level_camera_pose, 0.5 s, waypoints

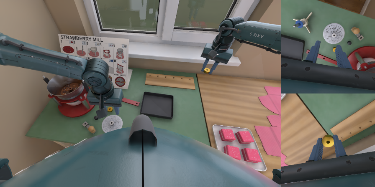R 336 420 471, 1 100 -1, -87 1 49, 27. L -119 440 248, 0 100 0, -100 0 10, 40. Base. Head 1 53. Camera 623, 0 79 61, 100 0 0
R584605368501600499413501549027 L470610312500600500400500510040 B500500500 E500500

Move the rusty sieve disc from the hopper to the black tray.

R584605368501600499413501549021 L428603334499600500401499511040
